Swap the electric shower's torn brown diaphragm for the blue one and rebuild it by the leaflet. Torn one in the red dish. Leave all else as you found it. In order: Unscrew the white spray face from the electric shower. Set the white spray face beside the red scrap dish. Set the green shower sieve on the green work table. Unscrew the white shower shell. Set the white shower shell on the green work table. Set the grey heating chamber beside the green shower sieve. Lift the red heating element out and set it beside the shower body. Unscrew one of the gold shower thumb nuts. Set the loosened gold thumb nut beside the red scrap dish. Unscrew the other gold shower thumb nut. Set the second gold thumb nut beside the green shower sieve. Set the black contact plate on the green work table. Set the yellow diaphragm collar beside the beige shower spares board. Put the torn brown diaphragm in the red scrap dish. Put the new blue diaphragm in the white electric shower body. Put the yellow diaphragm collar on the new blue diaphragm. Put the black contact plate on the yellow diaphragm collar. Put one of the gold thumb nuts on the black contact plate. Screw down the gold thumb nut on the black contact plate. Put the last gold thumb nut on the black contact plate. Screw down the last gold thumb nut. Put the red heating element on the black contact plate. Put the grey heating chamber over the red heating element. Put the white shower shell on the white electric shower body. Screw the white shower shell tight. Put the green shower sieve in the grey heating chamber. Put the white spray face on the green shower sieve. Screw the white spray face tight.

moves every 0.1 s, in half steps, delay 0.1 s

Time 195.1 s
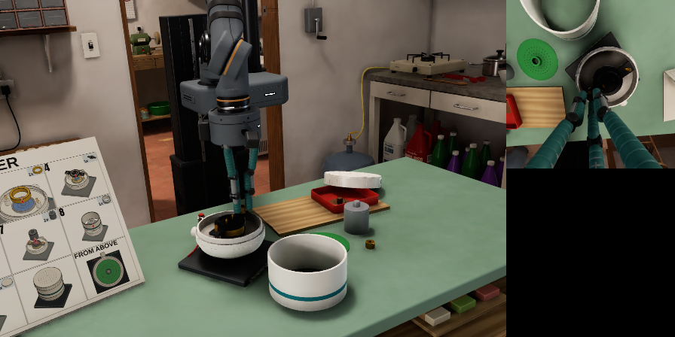C519 R492595474500600500448500415016e487480516

R500500500502610499500
R500500500502602499500
R501500502500562500500
R501500502500522500500
hold
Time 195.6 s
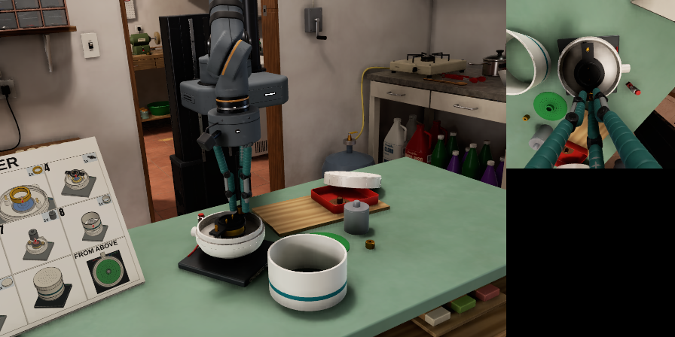C519 R492595474501600500401501487016e489481517

hold
R501500502500452500510e489498497
R501500502500406500508
R498500501500390500500
R499500498500390500500
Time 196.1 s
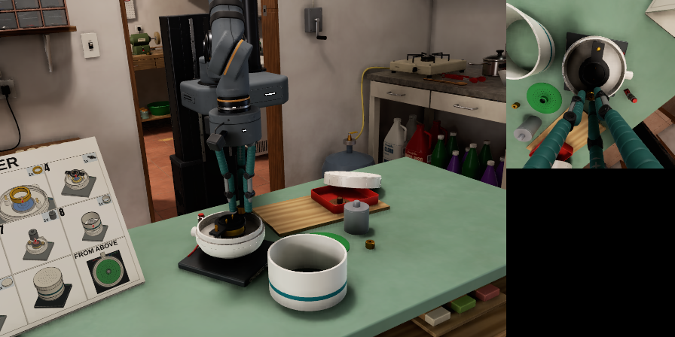C519 R492595475500600500410500455024e488480516

R502500499500390500500
R500500500499392498500
R497500499499392498500
R497500499500390500500
R500500500500390500500
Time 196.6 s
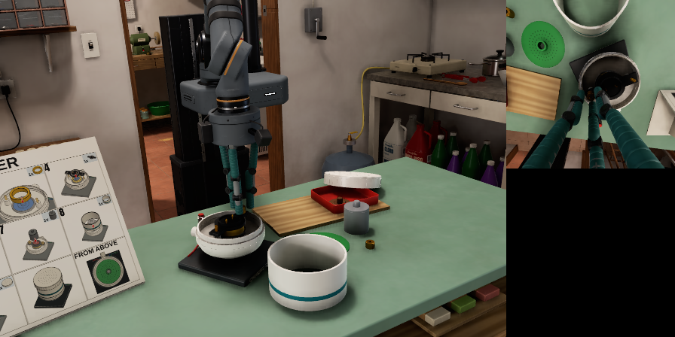C519 R492595475500600500483500401024e486480516

R502500499500390500500
R500500500500392500500
R500500500500392500500
R500500500501390497500
R500500500502390499500
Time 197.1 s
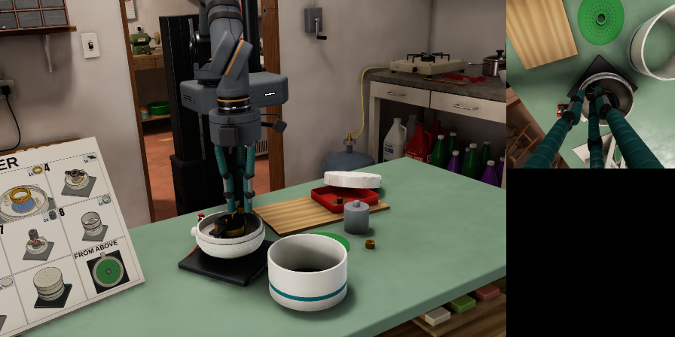C519 R492595475500600500583500444024e484481516

R500500500500390500500
R500500500500390500500
R500500500500390500500
R500502500500390500500
R500502500500392500500
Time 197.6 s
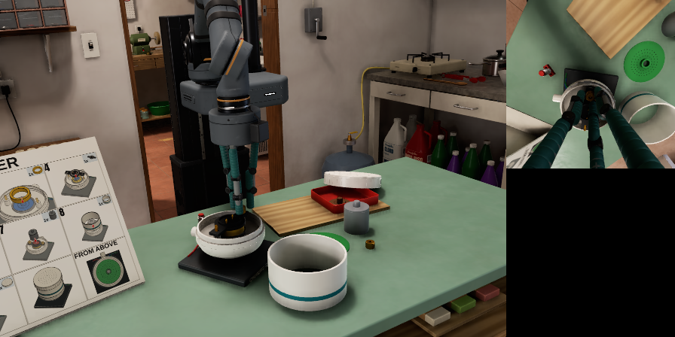C519 R492595475500600500589500545024e483482517

R500500500500398500485
R500498500500436500500
R500500500500484500500
R500500500501538497500e493504499
R500500500502582499500
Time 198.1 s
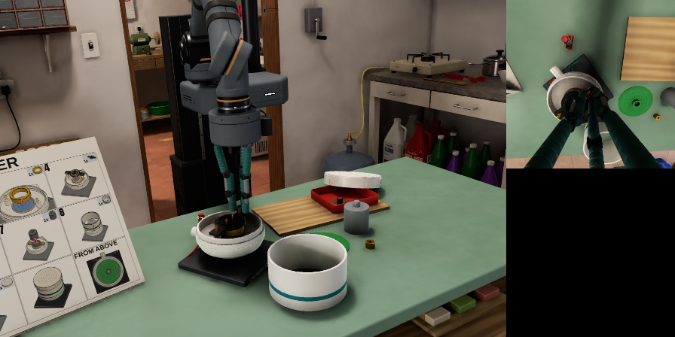C519 R492595474500600500541500591017e482482517

R500500500500600500500
R500500500500602500500
R500500500500602500500
R500500500500602500500
R501500502500602500500
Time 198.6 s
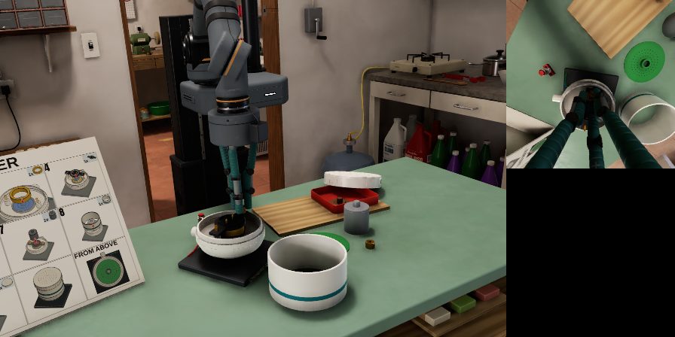C519 R492595474500600500596500526016e482482517

R501500502500600500500
R500500500502600499500
R500500500502602499500
R502500499500604500500
R502500499500604500500
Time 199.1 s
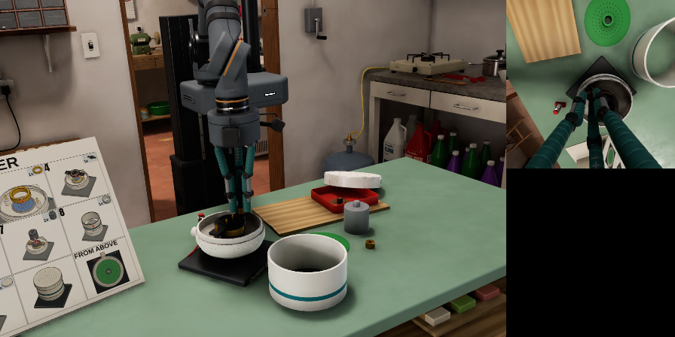C519 R492595474501600500583500444016e484481516

R502500499500604500500
R500500500500606500500
R500500500500606500500
R501500502500606500500e503500501
R503500501501606502500
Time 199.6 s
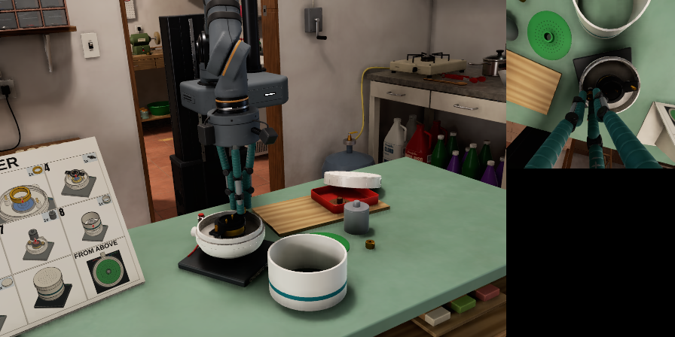C519 R492595474501600500492500400016e486481516

R500498500502606499500
R498498501502606499500
R501498502500606500500
R503498501501606502500
R500498500501598502500
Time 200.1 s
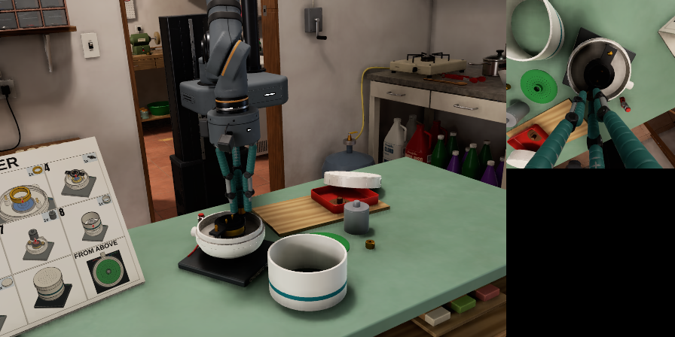C519 R492595475501600500413501451016e488481516

R499498503502562499500
R501498502499524498500
hold
hold
R503498501500500500510
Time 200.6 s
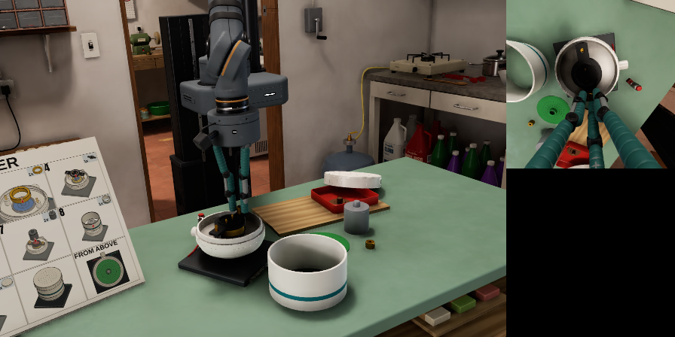C519 R492595474501600500400501495016e489481517

R503498501500500500508
hold
R500500500
hold
hold
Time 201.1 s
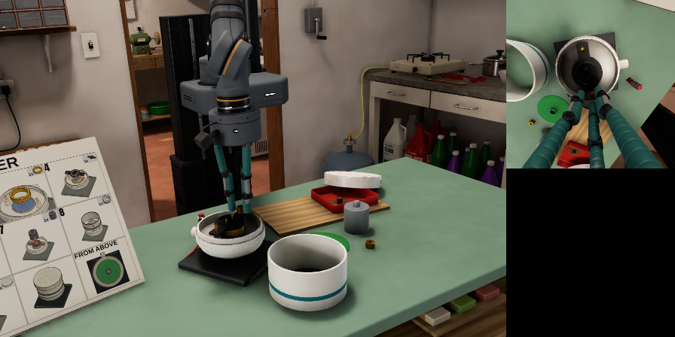C519 R492595475501600500400501495024e489481517

hold
R500478500
R504458498500496500504
R520460499500474500500
R539474498500446500500
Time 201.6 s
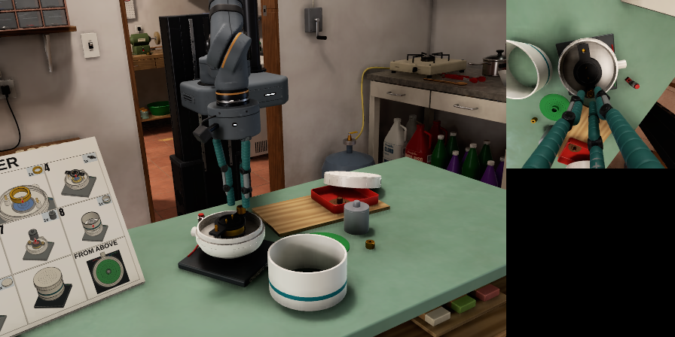C519 R492592474501600500400501495024e489478519

R560490494501422502500
R572502492501404502500
R576510495500398500500
R574514496499398498500
R573516494499398498500
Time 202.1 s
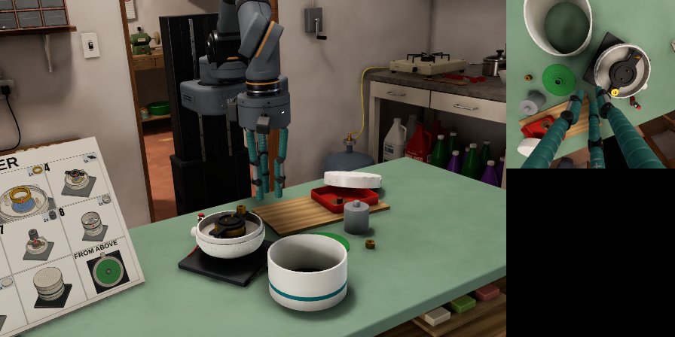C519 R508588473500600500431500427028e498480519

R575518493499398498500
R576522495500398500500
R576524495500398500500
R575526493499398498500
R575528493499398498500
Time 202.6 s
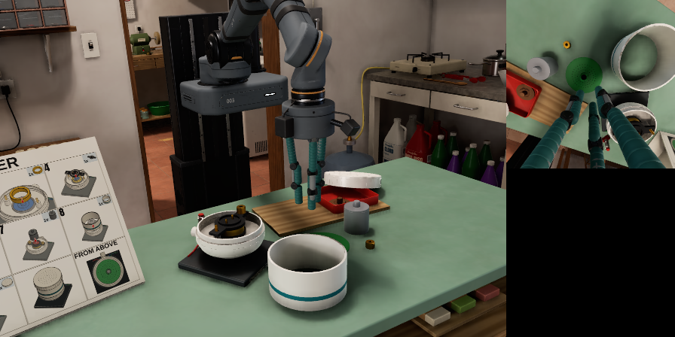C519 R529594472499600501522501402028e510488516

R576530495499398498500
R576532495499398498500
R575538493499398498500
R571544493499404498500
R554542495499428498500
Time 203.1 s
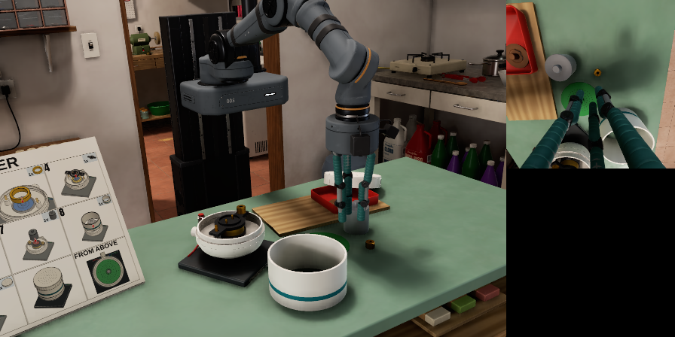C519 R550602470499600500593501464028e523502514

R534536496499452498500
R514526497499476498500
R504516498
R502508499
hold
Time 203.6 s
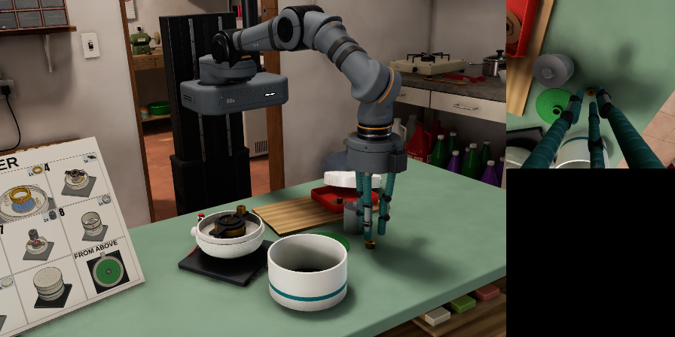C519 R558611469500600500600500503028e529513514

R500500500
hold
R500502500
R500512500
R500522500
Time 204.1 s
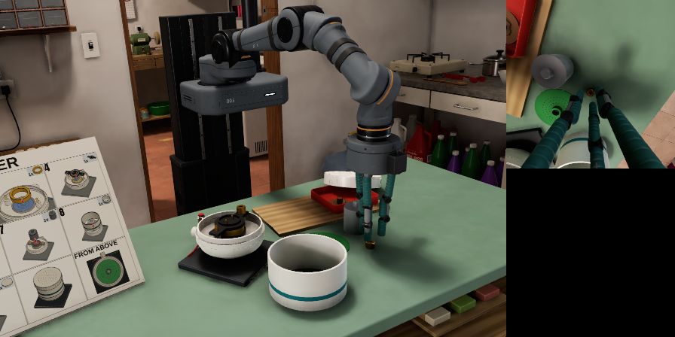C519 R558611469500600500600500503028e529513514

R499524498
R499518498500498500481
R500508500
hold
hold
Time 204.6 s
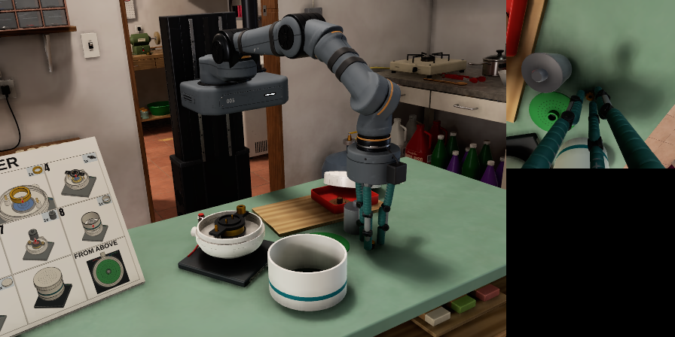C519 R558616469500600500600500504022e529516513

hold
R499500498
hold
hold
hold
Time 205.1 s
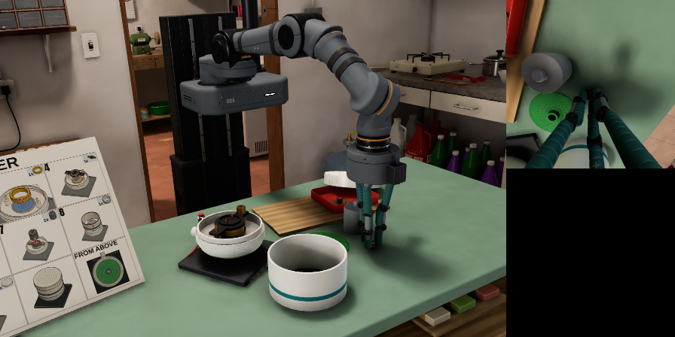C519 R558616469500600500600500504016e529516513

R493474499500492500500
R480448497500478500500
R448430491500450500500
R414430486500420500500
R393436481502402499500
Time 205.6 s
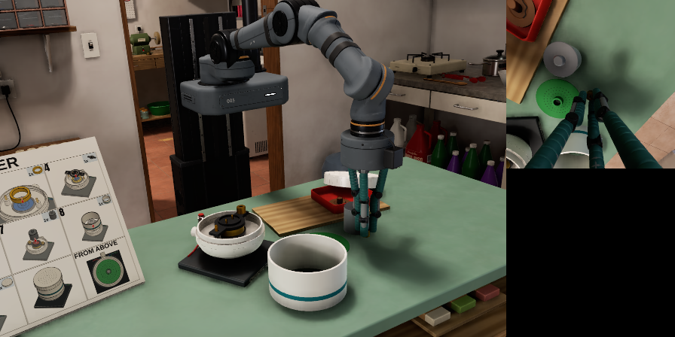C519 R553607468500600499597500523016e525507513

R389446481503396501500
R389456481502394504500
R389462481502392504500
R389466481501392502500e418482493
R388470479501394502500
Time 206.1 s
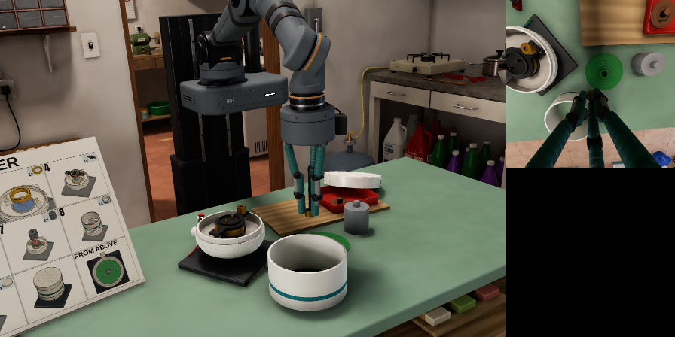C519 R523592463500600499535501594016e503493512

R388476479501394502500
R391480480501394502500
R392488479500394500500
R396496482500400500500
R418510486500424500500
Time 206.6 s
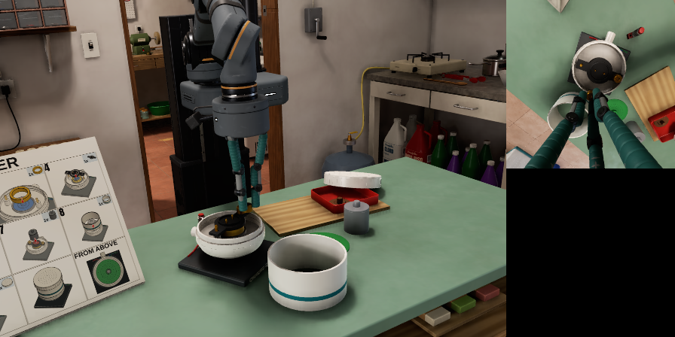C519 R493586457501600500439501579016e482491511

R451520492501450502500
R479522495499476503500
R496516497
R500508500
hold
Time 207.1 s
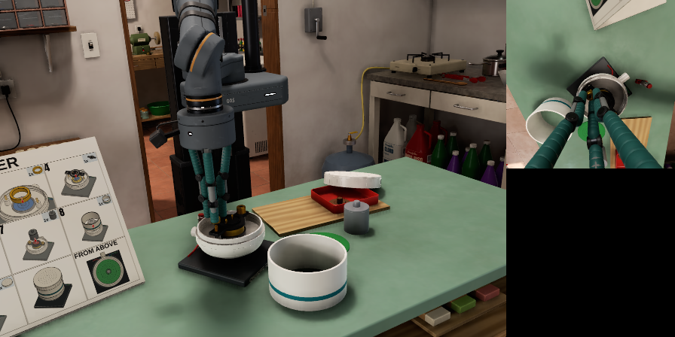C519 R481590455500600500412500548016e474494509

R500500500500498500500
hold
R500500500500500500500
R500500500
R501504502
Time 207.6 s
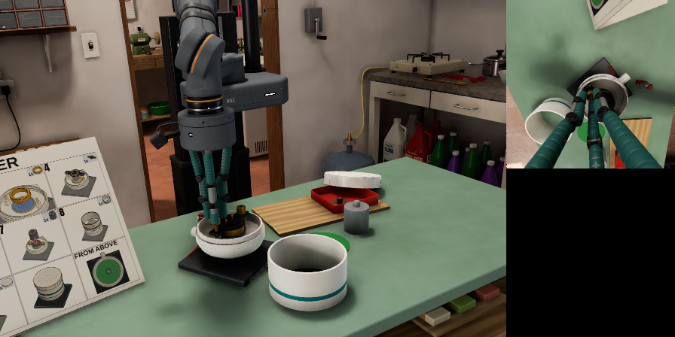C519 R480591455500600500412500548016e474494509

R501506502
R501508502
R500510500
R500510500
R500508500
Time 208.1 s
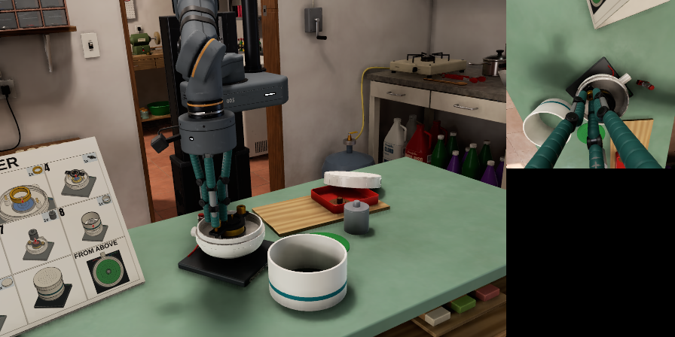C519 R481593455500600500412500548016e474495508

R500508500
R500510500
hold
hold
R502500499
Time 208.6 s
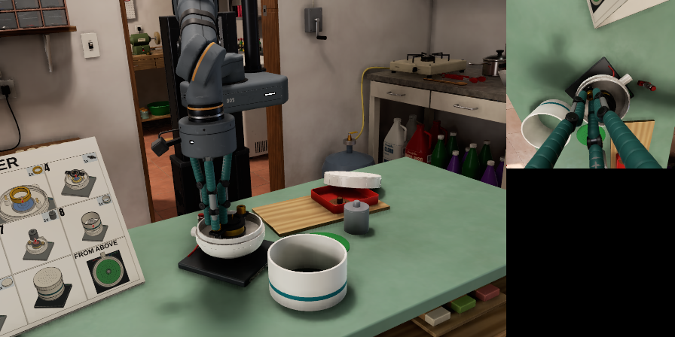C519 R480594455500600500412500548016e474496508

hold
hold
hold
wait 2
R502500499500546500500
R502500499500592500500
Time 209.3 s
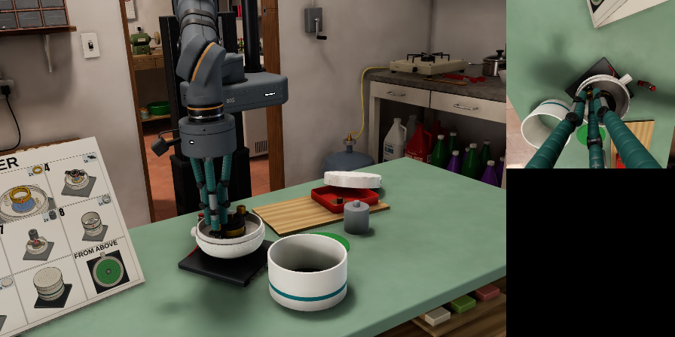C519 R480594455500600500414500552016e474495508

R502500499500608500500
R502500499500608500500
R500500500500608500500
R500500500500608500500
R500500500500608500500
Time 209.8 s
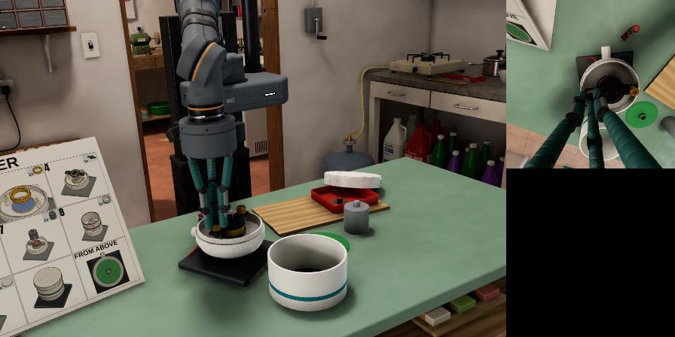C519 R481594455500600500499500600016e476494508

R500500500499608498500
R500500500499608498500
R500502500500608500500
R500502500500608500500
R501502502500608500500
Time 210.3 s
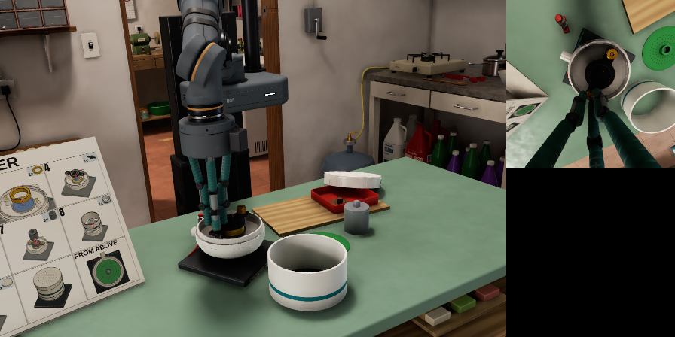C519 R480594455500600500586500552016e477494507

R501502502502608499500
R501502502500608500500
R503502501500608500500
R503502501500608500500
R503502501500608500500
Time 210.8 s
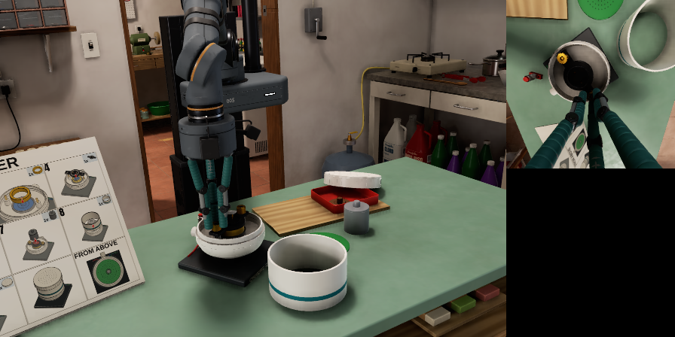C519 R480594455500600500588500453016e479493507

R503502501499608498500
R503502501499608498500
R503502501500608500500
R503502501502608499500e502502499
R503502501500608500500
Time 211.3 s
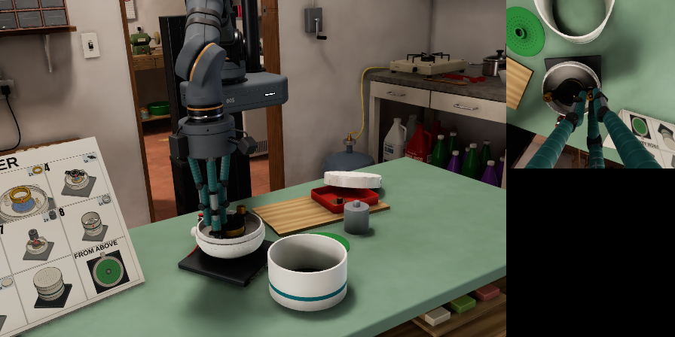C519 R480594455500600500505500400016e481494507

R503502501500608500500
R503502501500608500500
R503502501500608500500
R503502501502608499500
R502502499500610500500
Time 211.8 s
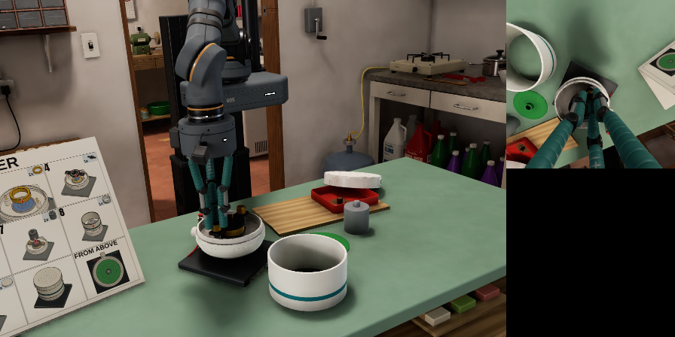C519 R480594455500600500417500444016e483494508

R503502501500602500500
R502502499500562500500
hold
hold
R502502499500500500500
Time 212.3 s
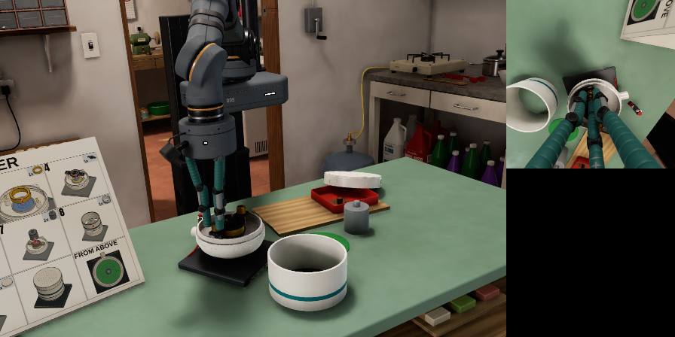C519 R480594455500600500400500500016e485496508

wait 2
R502502499500454500510
R502502499500410500508
R502502499500394500500
R500500500500392500500
R498500501500394500500
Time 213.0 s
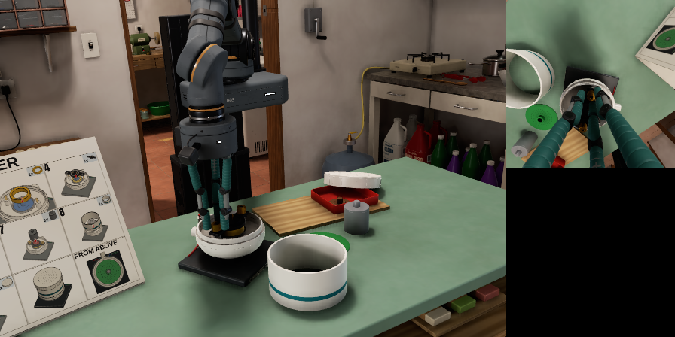C519 R481595455500600500409500458023e484495508

R497498499500394500500
R499498498502392499500
R500500500502392499500
R500502500499394498500
R500500500499394498500
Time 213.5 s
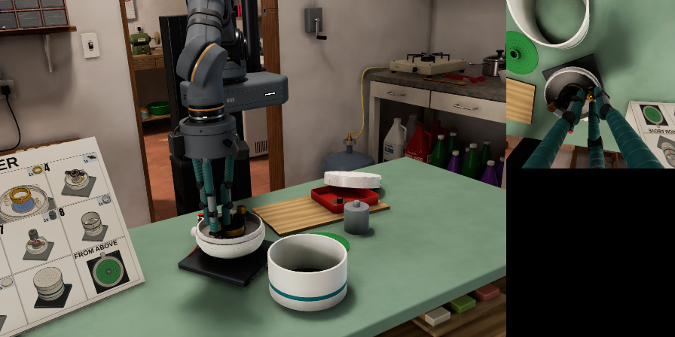C519 R481594455500600500499500400024e482494507

R498498501500394500500
R500500500500394500500
R500500500500394500500
R500500500500392500500
R500500500500392500500
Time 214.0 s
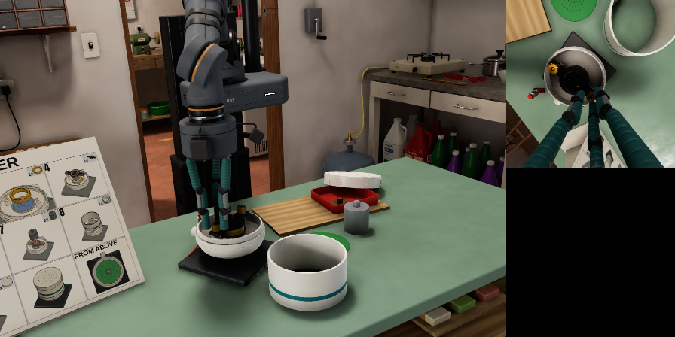C519 R481594455500600500585500447024e480493507

R500502500502394499500
R500502500502394499500
R499500498500394500500
R500498500500394500500
R500498500500394500500
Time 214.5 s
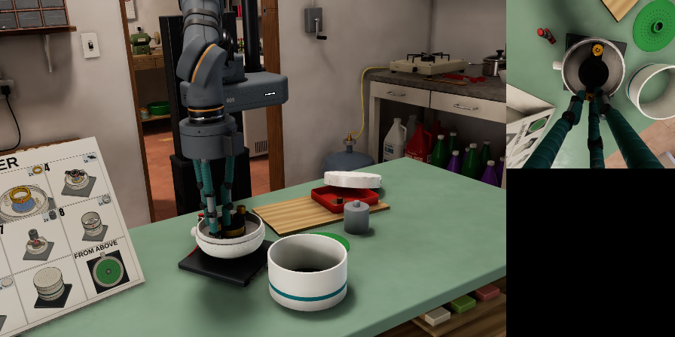C519 R481595455500600500590500544024e478494507

R500500500500392500500
R500502500500392500500
R500500500500394500500
R500500500500394500500
R500500500500394500500
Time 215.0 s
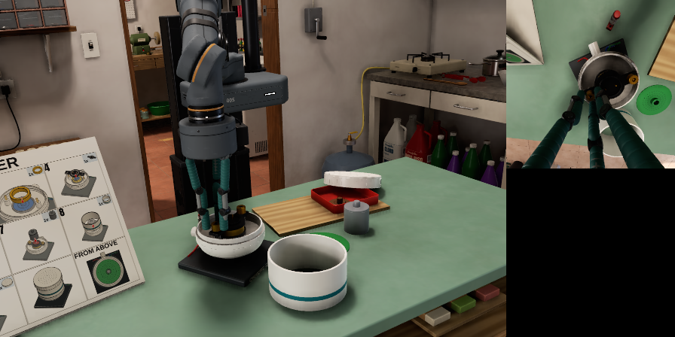C519 R481594455500600499509501600024e476494507

R500500500500394500500
R500500500500392500500
R500500500500400500485
R500500500500438500500
R500500500500484500500
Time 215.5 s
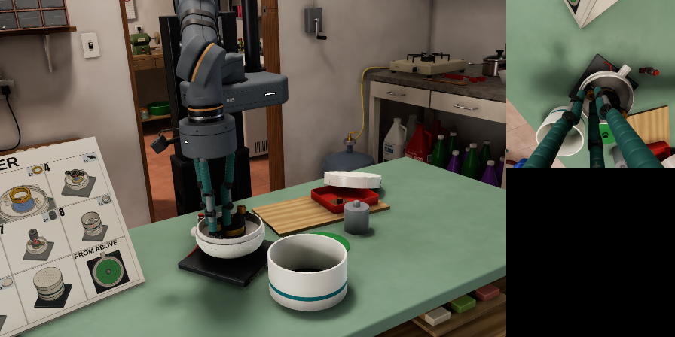C519 R481594455500600500421501561023e475495508

R500500500500542500500e496506500
R502500499500588500500
R502500499500608500500
R502500499500610500500
R502500499500610500500
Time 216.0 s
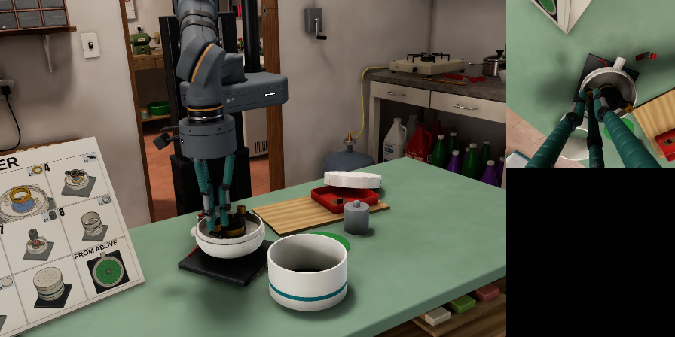C519 R480594455500600500456500590016e475495508

R502500499500610500500
R502500499500610500500
R502500499500610500500
R500500500499610498500
R500500500499608498500
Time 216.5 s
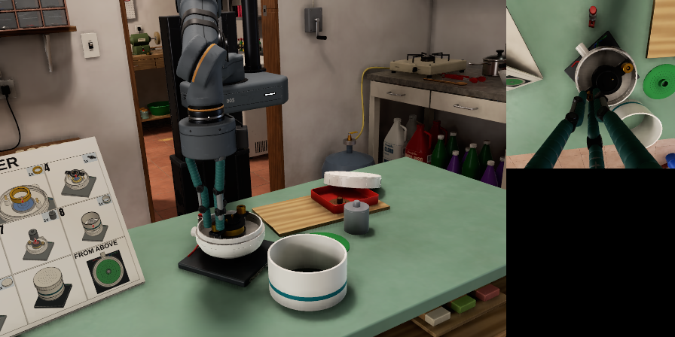C519 R481595455500600500556500583016e476494507

R500500500500608500500
R500500500500610500500
R500500500500610500500
R500500500500610500500
R500500500500610500500
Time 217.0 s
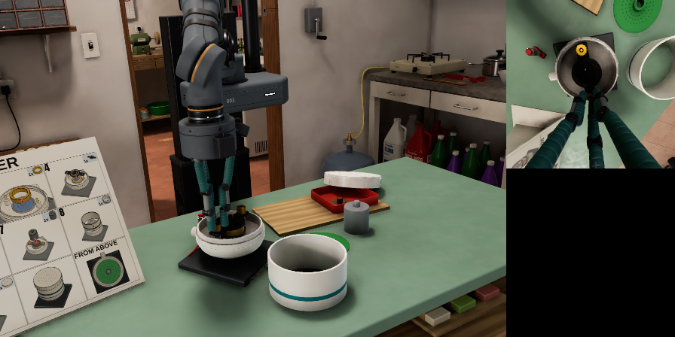C519 R481595455500600500600500494016e478494507

R501500502500610500500
R501500502500610500500
R501500502500610500500
R501500502500608500500
R501500502500608500500
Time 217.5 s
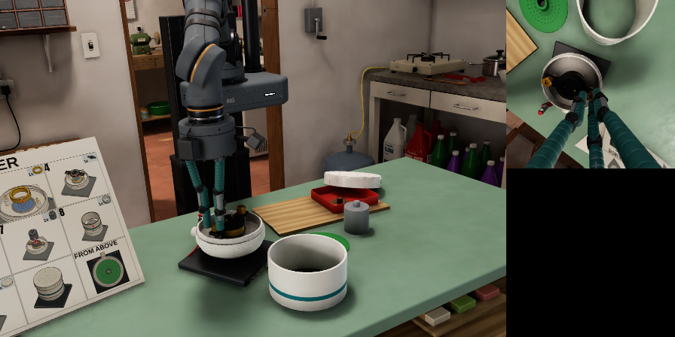C519 R480595455500600500544500410016e480494507

R501502502500610500500
R503502501500610500500
R503502501500610500500
R503502501500610500500
R503502501500608500500e503500501
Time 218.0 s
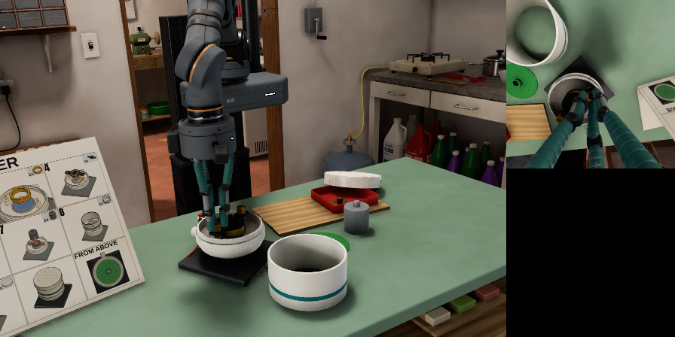C519 R480595455500600500444500417016e483495507

R503502501500608500500
R503502501500610500500
R503502501500602500500
R503502501500564500500
hold
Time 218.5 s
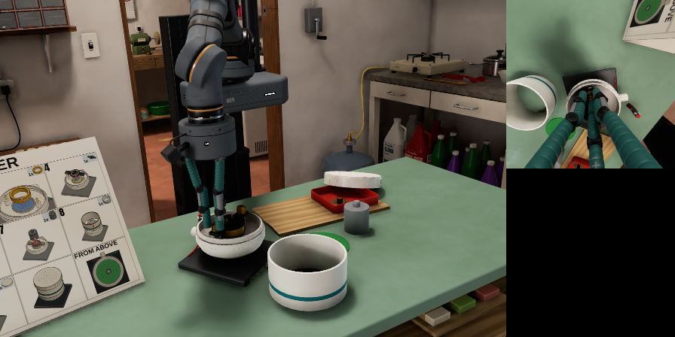C519 R480595455500600500400500504016e484496508

hold
hold
R503502501500454500510
R503502501500406500508
R503502501502390499500
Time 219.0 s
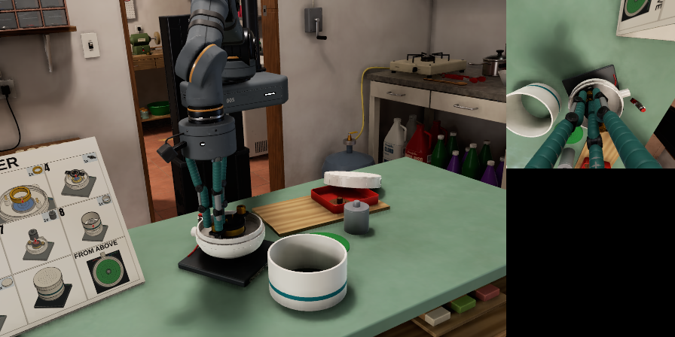C519 R480595455500600500400500501016e484495508

R499500498500388500500
R497500499499390498500
R499498498499392498500
R499498498500390500500
R500500500500390500500
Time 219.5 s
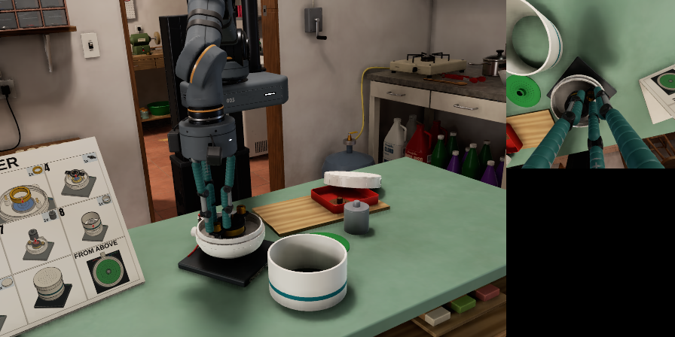C519 R481595455500600500441500419024e482494507

R500500500500390500500
R498500501500392500500
R498500501500390500500
R500500500500390500500
R502500499500392500500
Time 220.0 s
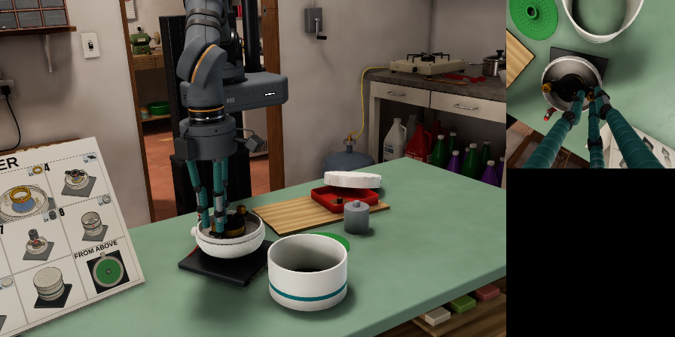C519 R480595455500600500550500413024e480493507

R500500500502392499500
R500500500502390499500
R499500498500390500500
R500500500500390500500
R500500500500390500500
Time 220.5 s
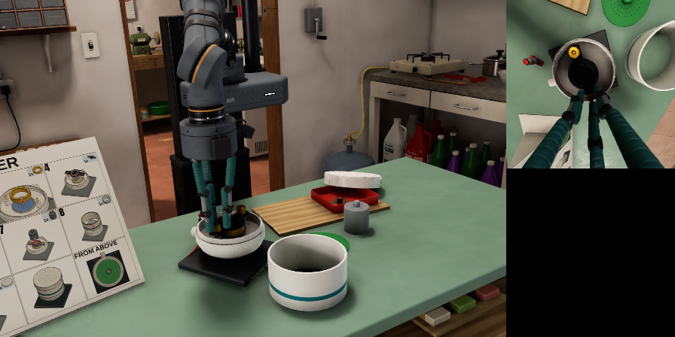C519 R481595455500600500600500500024e478494507

R500500500502392499500
R500500500502392499500
R500500500500390500500
R500500500500390500500
R500500500500390500500
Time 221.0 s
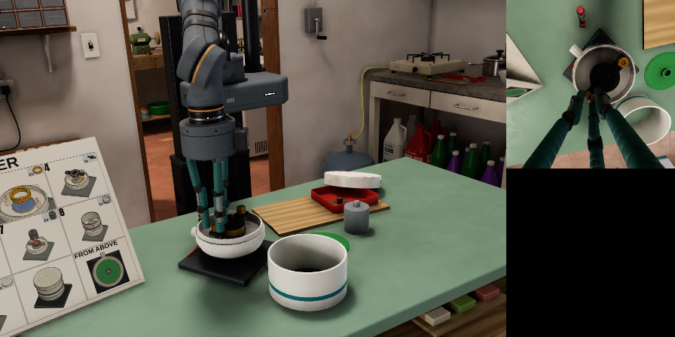C519 R481595455500600500550500586024e477494507

R500500500500390500500
R500500500500392500500
R498500501500392500500
R500500500500390500500
R500500500500398500485
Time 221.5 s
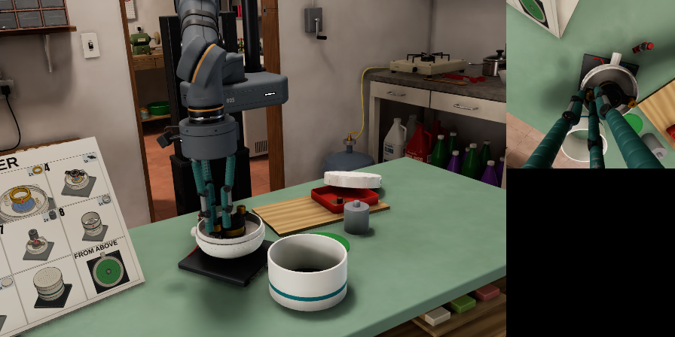C519 R481595455500600500451500587024e475495508

R500502500500436500500
R500502500500484500500
R500500500500542500500
R502500499500588500500
R502500499500606500500e500504500
